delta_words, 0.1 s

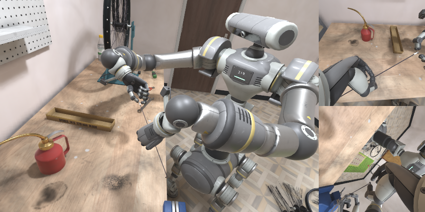R -24 325 511, 37 32 -88, 75 46 48, 5, tips 15 27 91, 15 52 92, 5 37 62, -8 33 55, -18 33 50. L 22 368 398, 20 74 64, 86 -45 25, 0, tips 14 -33 91, 16 -43 92, 6 -37 57, -8 -34 51, -18 -34 47. Camera 1413, 7 54 84, 99 -13 0

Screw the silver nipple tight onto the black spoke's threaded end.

R down 1 away 1 tipnear 9 ccw 8 tipleft 23t500500500i500499500m500500500r500500500l500500500 L right 0t501498499i500502499m500500500r500500500l500500500
